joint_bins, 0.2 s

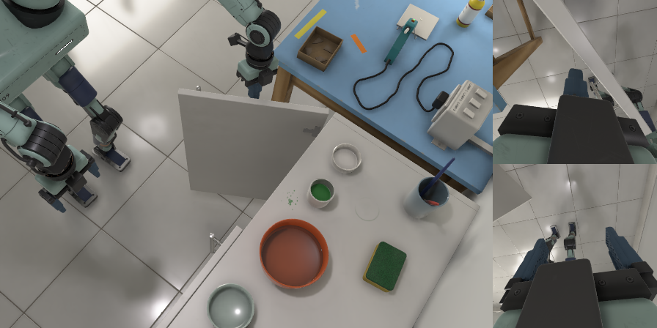R joints -6 25 -2 102 -26 50 19, 386 -188 859, 0 0 -100, 0 -100 0, 94. L joints 16 52 6 56 -15 58 -29, 520 303 772, 8 -15 -98, -34 -93 12, 0. Torso joints 290. Camera 856 -294 1851, -19 36 -91, 80 60 6

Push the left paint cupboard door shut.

128 129 128 127 128 128 128 255 122 130 128 131 131 115 142 0 128
